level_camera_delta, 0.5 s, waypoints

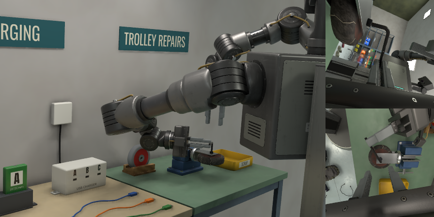R 206 280 1626, 0 100 0, -88 0 48, 40. L 180 352 1562, 97 -1 -23, 2 -99 14, 6. Base. Camera 1352, 1 15 99, 100 -6 0

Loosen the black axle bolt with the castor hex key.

R500500500 L500504501500500500495 B500500500
